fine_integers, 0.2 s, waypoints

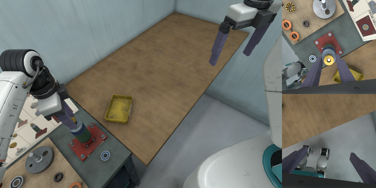R 409 -161 317, 0 0 -100, 0 -100 0, 128. L 432 427 194, 0 0 -100, 99 13 0, 40. Base. Camera 95 249 658, 61 -16 -78, -31 -95 -6
40947,-16104,31668,-31404,2,-12,12800,43221,42680,19422,-20653,-23654,-38,3955,0,0,0

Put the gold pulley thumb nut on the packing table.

40958,-16100,31649,-31405,4,-7,12800,43234,42746,19407,-25450,-18405,-42,3955,-9,-3,-1
